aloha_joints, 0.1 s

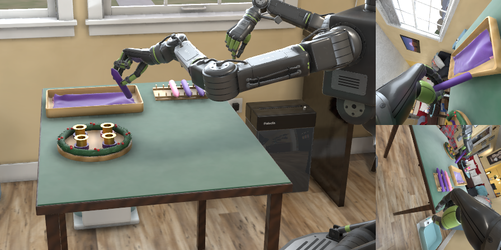R joints 70 29 -48 59 88 -82 -75, 622 -177 100, 24 1 -97, -1 100 0, 5, tips 15 32 124, 16 61 125, 6 44 74, -10 40 66, -22 39 60. L joints 68 56 -67 91 17 -61 34, 649 421 142, 36 56 -75, -93 11 -36, 15, tips 15 -33 124, 23 -62 125, 7 -63 125, -10 -43 56, -22 -41 51. Torso joints 306. Base. Camera -649 1692 720, 58 -72 -38, -78 -63 1
[1.195, 0.986, -1.175, 1.592, 0.299, -1.066, 0.590, 0.16, 0.015, -0.033, 0.124, 0.023, -0.062, 0.125, 0.007, -0.063, 0.125, -0.010, -0.043, 0.056, -0.022, -0.041, 0.051, 1.228, 0.499, -0.830, 1.023, 1.545, -1.434, -1.300, 0.05, 0.015, 0.032, 0.124, 0.016, 0.061, 0.125, 0.006, 0.044, 0.074, -0.010, 0.040, 0.066, -0.022, 0.039, 0.060, 0.306, 0.000, 0.000, 0.000]

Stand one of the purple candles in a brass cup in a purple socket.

[1.236, 1.137, -1.242, 1.582, 0.388, -0.840, 0.330, 0.00, 0.019, -0.067, 0.107, 0.021, -0.045, 0.118, 0.006, -0.046, 0.117, -0.010, -0.043, 0.056, -0.021, -0.041, 0.051, 1.228, 0.498, -0.831, 1.022, 1.544, -1.434, -1.300, 0.05, 0.015, 0.033, 0.124, 0.015, 0.061, 0.125, 0.006, 0.044, 0.074, -0.010, 0.040, 0.066, -0.021, 0.039, 0.060, 0.306, 0.000, 0.000, 0.000]
